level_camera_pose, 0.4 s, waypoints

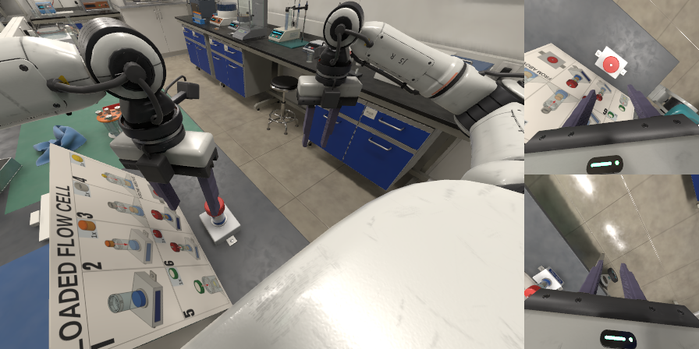R 146 327 427, 0 100 0, 100 0 -4, 41. L -136 320 211, 0 100 1, 99 0 -15, 75. Base. Camera 1309, 0 74 68, 100 0 0
R537582357500600500600500496041 L466580303500600501599500485075 B500500500

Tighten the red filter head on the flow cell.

L466580301500600500599500485075
